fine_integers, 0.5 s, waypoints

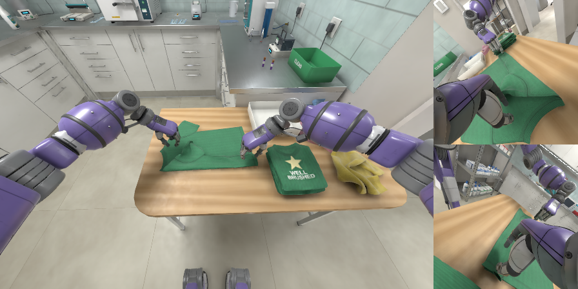R 474 -131 846, 0 1 -100, -19 98 1, 23, tips 15 20 124, 15 72 125, 7 43 74, -10 40 67. L 537 189 841, 0 0 -100, -2 100 0, 9, tips 15 -29 124, 16 -64 125, 6 -43 74, -10 -40 66. Base. Head 0 52. Camera 157 0 1319, 62 0 -78, 0 -100 0
47351,-13125,84618,-3041,31236,203,2297,1489,1988,12416,1536,7242,12541,657,4329,7402,-984,4036,6655,53708,18880,84121,373,-31405,-28,939,1507,-2922,12441,1559,-6371,12510,584,-4349,7398,-986,-4022,6612,0,0,0,-17,9019

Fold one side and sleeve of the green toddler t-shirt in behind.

47920,-12499,84172,-1861,31335,46,1184,1501,2665,12410,1548,6337,12547,664,4348,7342,-983,4037,6684,55802,14290,84781,-568,-31379,-15,1462,1516,-2668,12442,1475,-6691,12525,571,-4334,7391,-984,-4023,6624,0,14,0,-13,9017
